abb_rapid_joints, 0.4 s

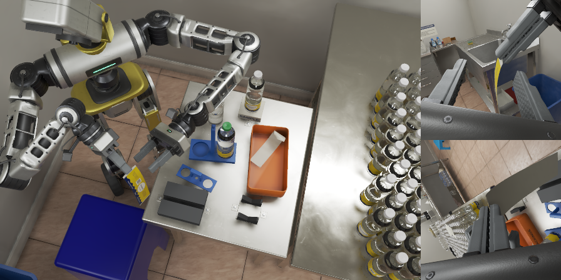R joints 82 31 -46 120 59 -100 -41, 472 -75 362, 71 29 -64, -59 -24 -77, 1. L joints 92 48 -89 112 -16 5 -96, 477 -19 355, 34 -94 0, -85 -31 -42, 60. Torso joints 482. Base. Camera 932 -62 1393, -38 20 -90, 47 88 0
T_ROB_R: MoveAbsJ [82.3,30.6,-46.1,120.0,58.5,-100.3,-40.9], vmax, fine, tool0;
T_ROB_R: g_MoveTo 1.0;
T_ROB_L: MoveAbsJ [92.2,47.5,-89.0,112.3,-16.4,5.4,-96.1], vmax, fine, tool0;
T_ROB_L: g_MoveTo 59.7;
Set_torso [481.9];
Set_base [0.0,0.0,0.0];

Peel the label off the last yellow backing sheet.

T_ROB_R: MoveAbsJ [88.9,30.7,-48.5,115.9,61.9,-101.0,-39.4], vmax, fine, tool0;
T_ROB_R: g_MoveTo 0.1;
T_ROB_L: MoveAbsJ [92.8,47.6,-89.2,112.3,-16.2,5.5,-95.8], vmax, fine, tool0;
Set_torso [479.2];
